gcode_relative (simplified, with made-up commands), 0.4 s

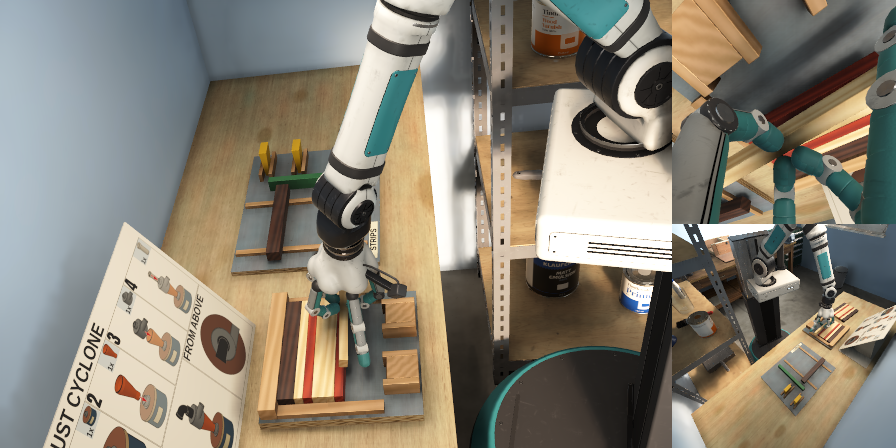R 461 226 83, 17 -6 -98, 95 27 15, 12, tips 0 -15 133, 104 -34 137, 8 11 133, -8 11 133, -103 -33 138. Base. Camera 116 982 985, 30 -69 -66, -95 -28 -14

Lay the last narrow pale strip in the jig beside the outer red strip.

G91 G1 X-14.1 Y12.9 Z0.2 A-0.4 B-0.4 C-0.1 S0.0
